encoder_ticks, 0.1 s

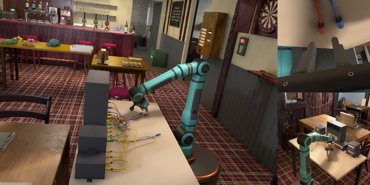R joints -4 -7 124 -22 100 150, 421 -61 58, -55 -41 -73, 60 -80 0, 31. Camera 1056 1527 767, -32 -89 -32, -95 30 12
2008,1970,3462,1795,3183,3760,31

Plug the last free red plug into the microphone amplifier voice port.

2001,2009,3495,1757,3214,3791,31
